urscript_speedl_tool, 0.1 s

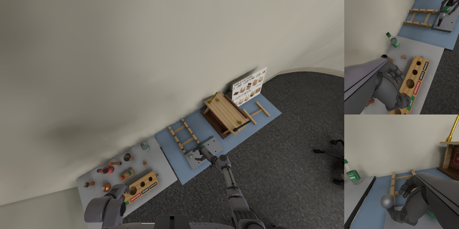R 185 967 61, -68 73 -11, -17 -1 99, 43, tips 15 18 124, 23 76 125, 5 76 125, -11 40 66, -27 38 59. L -263 770 -178, 3 85 -53, 1 -53 -85, 42, tips 15 -19 124, 23 -75 126, 5 -75 125, -11 -40 66, -27 -37 59. Base. Head 0 67. Camera 1074, 0 92 39, 100 0 0

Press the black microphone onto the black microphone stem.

speedl(in_tool([0.000, 0.000, 0.000, 0.00, 0.00, 0.00]), a=5) # right
rq_move(141) # right
set_thumb([0.000, 0.000, 0.000]) # right
set_index([0.000, 0.000, 0.000]) # right
set_middle([0.000, 0.000, 0.000]) # right
set_ring([0.000, 0.000, 0.000]) # right
set_little([0.000, 0.000, 0.000]) # right
speedl(in_tool([0.000, 0.000, 0.000, 0.00, 0.00, 0.00]), a=5) # left
rq_move(144) # left
set_thumb([0.000, 0.000, 0.000]) # left
set_index([0.000, 0.000, 0.000]) # left
set_middle([0.000, 0.000, 0.000]) # left
set_ring([0.000, 0.000, 0.000]) # left
set_little([0.000, 0.000, 0.000]) # left
set_base([0.000, 0.000, 0.00])
set_head([0.00, 0.00])
